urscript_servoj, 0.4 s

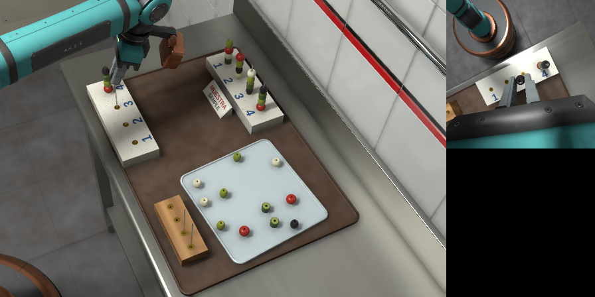R joints 1 2 90 10 106 30, 612 31 150, -31 18 -93, 50 87 0, 17. Camera 109 -810 1132, 44 42 -79, 74 -67 5
servoj([0.0133, 0.0400, 1.5790, 0.1816, 1.8428, 0.5317])
rq_move(216)

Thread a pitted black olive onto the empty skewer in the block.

servoj([0.0102, 0.0377, 1.6653, 0.1791, 1.7597, 0.5194])
rq_move(217)
